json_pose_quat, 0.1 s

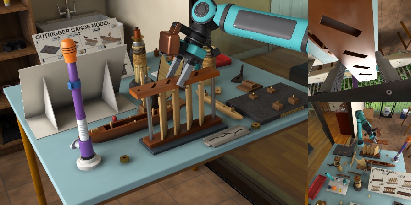R 426 470 245, -18 54 -82, -95 -32 0, 56. Camera -693 697 724, 89 -12 -44, -17 -98 -7
{"arm": {"position": [0.426, 0.470, 0.245], "rotation": [0.175, -0.774, 0.557, 0.245], "gripper": 0.056}}

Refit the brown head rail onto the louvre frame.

{"arm": {"position": [0.478, 0.443, 0.258], "rotation": [0.174, -0.776, 0.554, 0.246], "gripper": 0.046}}
